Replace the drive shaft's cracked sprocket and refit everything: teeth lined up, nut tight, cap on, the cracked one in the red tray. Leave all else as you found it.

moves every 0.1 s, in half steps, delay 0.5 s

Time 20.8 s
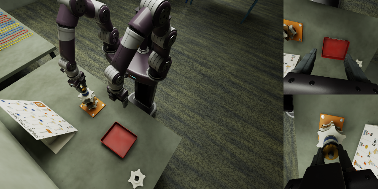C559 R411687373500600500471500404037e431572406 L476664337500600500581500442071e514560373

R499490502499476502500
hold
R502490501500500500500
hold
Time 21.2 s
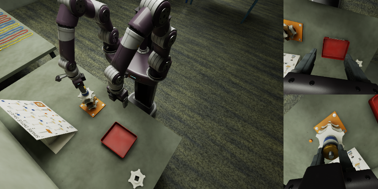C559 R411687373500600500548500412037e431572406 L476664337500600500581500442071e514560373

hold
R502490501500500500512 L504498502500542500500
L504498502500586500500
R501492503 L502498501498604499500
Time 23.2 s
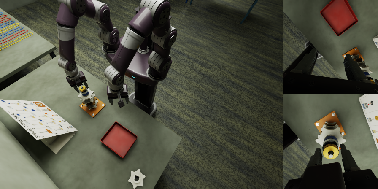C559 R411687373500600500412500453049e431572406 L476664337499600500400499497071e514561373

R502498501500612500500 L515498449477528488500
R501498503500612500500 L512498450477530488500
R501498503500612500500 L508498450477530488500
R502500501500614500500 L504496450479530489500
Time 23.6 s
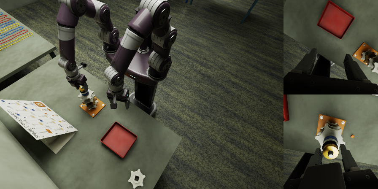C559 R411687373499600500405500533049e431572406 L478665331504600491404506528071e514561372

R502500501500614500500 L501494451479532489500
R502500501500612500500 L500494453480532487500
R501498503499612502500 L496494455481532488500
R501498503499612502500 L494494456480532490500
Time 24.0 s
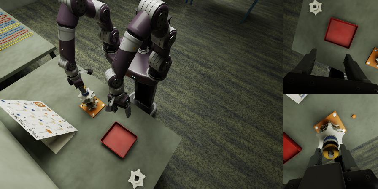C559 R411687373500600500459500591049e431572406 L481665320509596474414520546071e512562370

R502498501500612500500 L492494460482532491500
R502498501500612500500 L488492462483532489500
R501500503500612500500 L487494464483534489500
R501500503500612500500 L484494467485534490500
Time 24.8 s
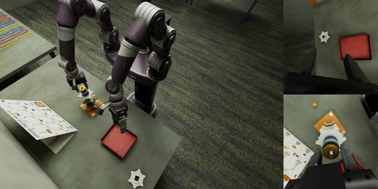C559 R411687373500600500594500534049e431573406 L479664301505585447448547571071e510565366

R501498503500490500490 L458508503500536504500
R501498503500452500490 L451514520506536510500
R501498503500412500500 L446518530512532515500
R502498501500392500500 L444518538516530517500
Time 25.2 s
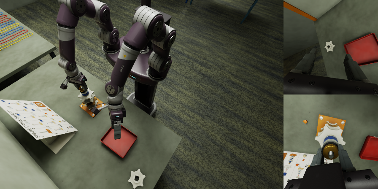C559 R411687373500600500596500473038e431573406 L474663294497579439472557577071e509567365

R502498501500388500500e498498495 L445518541518530518500
R502498501500388500500 L450516544519530519500
R502498501500388500500 L454514548520530517500
R501496503500388500500 L459510553520530517500
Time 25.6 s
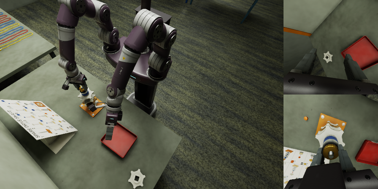C559 R411687373500600500599500487038e431573406 L466666295481579442489557582071e509569364

R501496503500388500500 L463506558522530518500
R501496503500388500500 L468504562523530516500
R502496501500386500500 L471502564523528516500
R502496501500386500500 L475502566523528516500
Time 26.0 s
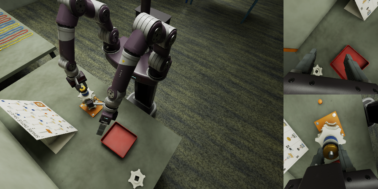C559 R411687373500600500578500562038e431572406 L455670303461582458501546589071e508571362

R501496503500388500500 L479498566524530515500
R501496503500388500500 L485494564524528515500
R501494503500388500500 L491492565525528513500
R501494503500388500500 L496488568527528514500
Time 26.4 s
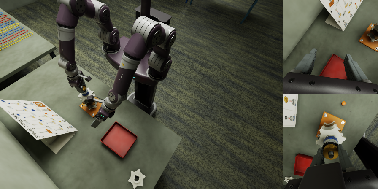C559 R411687373499600500498500600038e431572406 L446672316443581484518531593071e508573360

R501494503500388500500 L501484571527528514500
R501494503500386500500 L504480570527528514500
R501494503500386500500 L504482565526526511500
R501494503500388500500 L504484554522522509500
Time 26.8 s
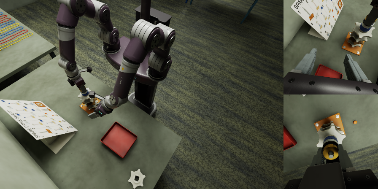C559 R411687373499600500425499566038e431572406 L441672329434575510535519592071e507574357

R501494503500388500500 L503488542516516508500
R501494503500388500500 L503492524509510505500
R501494503500388500500 L502496510
R501492503500388500500
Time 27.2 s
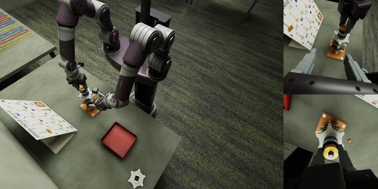C559 R411687373499600500401499490038e432572406 L442669343433565536552506585071e506576355

R501492503500386500500
R501492503502386501500
R501492503502388501500
R501492503500388500500
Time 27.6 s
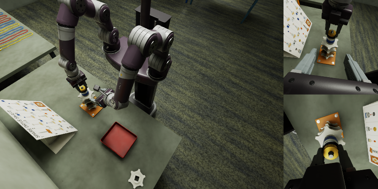C559 R411687373499600499439499421038e432572406 L442667350435558549560500580071e504577353

R501492503500394500500
R501492503500432500500
hold
hold
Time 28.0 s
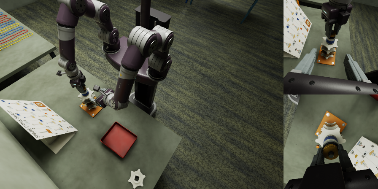C559 R411687373500600500517500402038e432572406 L442667350435558549560500580071e504578353

R501492503500500500500
R501492503500500500511
hold
hold
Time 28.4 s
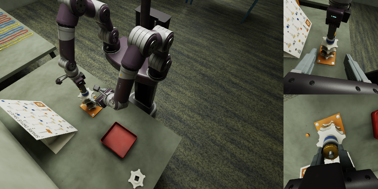C559 R411687373500600500569500428038e432572406 L442667350435558549560500580071e504578353

hold
R502500501500508500500
R502500501500546500500
R502500501500586500500
R502498501500608500500
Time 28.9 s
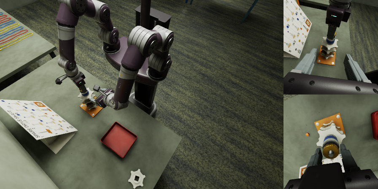C559 R411686373500600500570500429049e432572407 L442667350435558549560500580071e504578353

R501498503500612500500
R501498503500612500500
R502500501500612500500
R502500501500614500500
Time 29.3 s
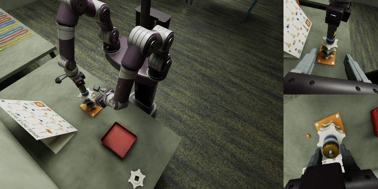C559 R411686373500600500560500420049e432572407 L442668350435558549560500580071e504578353

R501500503502614501500
R501498503500612500500
R502498501500612500500
R502498501500612500500
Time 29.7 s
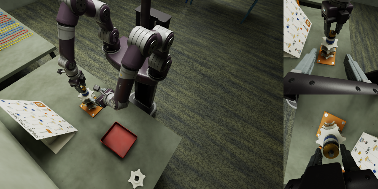C559 R411686373500600500495500400049e432572407 L442667350435558549560500580071e504578353

R502500501500612500500
R501500503500612500500
R501498503500612500500
R502498501500612500500
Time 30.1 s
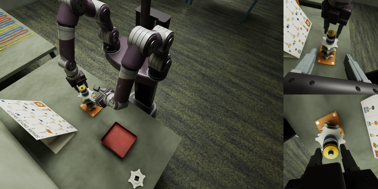C559 R411686373499600500417499444049e432572407 L442668350435558549560500580071e504578353

R502498501500612500500
R502500501500612500500
R501500503500614500500
R501500503500614500500
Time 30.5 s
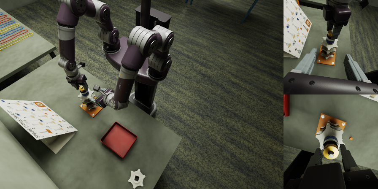C559 R411686373499600500403499523049e432572407 L442667350435558549560500580071e504578353

R502498501499612502500
R502498501499612502500
R502498501500612500500
R501498503500612500500
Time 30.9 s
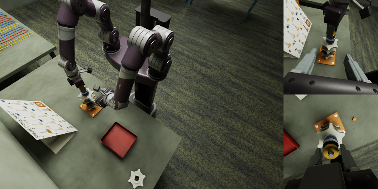C559 R411686373500600500450500587049e432572406 L442667350435558549560500580071e504578353

R501498503500612500500
R502500501499612502500
R502500501499612502500
R502498501500612500500
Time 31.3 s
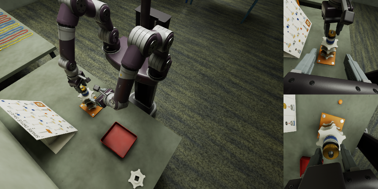C559 R411687373499600500530500595049e432572406 L442667350435558549560500580071e504578353

R500498500500606500500
R500498500500568500500
hold
R501498503
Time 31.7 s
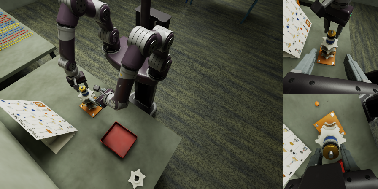C559 R411687373500600500590500543049e432572406 L442667350435558549560500580071e504578353

R503498504499500502460
R501498503499500502460
R502500501500500500460
hold
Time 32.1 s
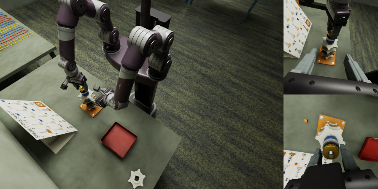C559 R411687373500600500597500475049e431573406 L442667350435558549560500580071e504578353

R502500501500492500500
R502498501500454500500e497496494 Le502500501
R502498501500412500500
R502498501500392500500
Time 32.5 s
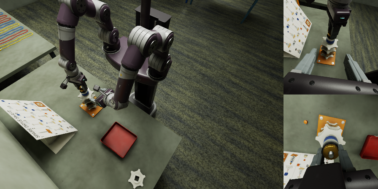C559 R411687373499600500596501473038e432572407 L442667350435558549560500580071e504578353

R502498501500388500500
R502498501500388500500
R502498501500388500500
R502498501500386500500
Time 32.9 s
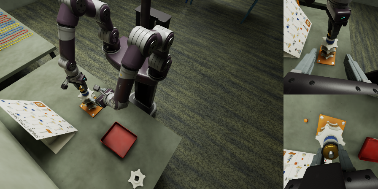C559 R411687373499600500599501486038e431572406 L442667350435558549560500580071e504578353

R502496501500386500500
R502496501500388500500
R502496501500388500500
R502496501500388500500
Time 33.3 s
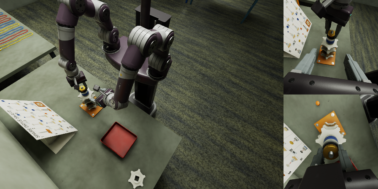C559 R411687373499600500585501553038e431572406 L442667350435558549560500580071e504578353

R504496502500388500500
R503496504500388500500
R503496504500386500500
R503496504500386500500
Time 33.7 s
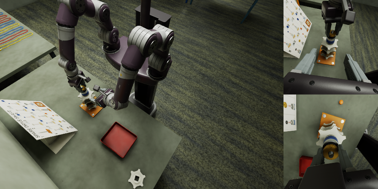C559 R411687373499600500518500598038e431572406 L442667350435558549560500580071e504578353

R501494503500388500500
R501494503500388500500
R501494503500388500500
R501494503500386500500 L501498503
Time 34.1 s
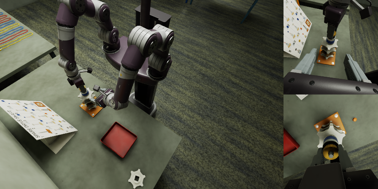C559 R411687373499600499433500574038e431572406 L442667350435558549560500580071e504578353

R501494503500386500500
R501494503500388500500
R501494503500388500500
R501494503500388500500
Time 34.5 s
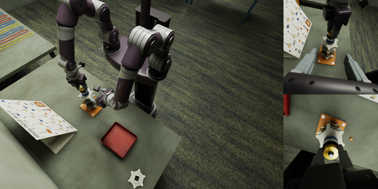C559 R411687373500600499400500501038e431572406 L442667350435558549560500580071e504578353

R501492503500388500500
R501492503500386500500
R501492503500386500500
R501492503500388500500
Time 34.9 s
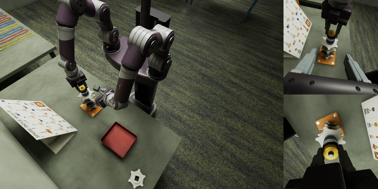C559 R411686373500600500432500427038e431572406 L442667350435558549560500580071e504578353

R501492503500396500500
R501492503500432500500
hold
hold
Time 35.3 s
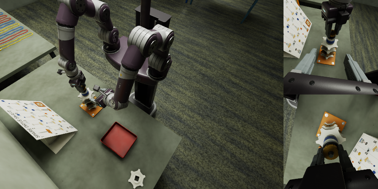C559 R411686373500600500507500400038e432572406 L442667350435558549560500580071e504578353

hold
R502492501500500500511
hold
hold
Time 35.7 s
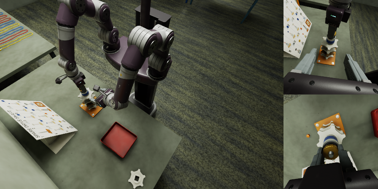C559 R411686373500600500569500428038e432572406 L442667350435558549560500580071e504578353

R501498503
R499500502500526500500
R500500500500568500500
R502500501500600500500
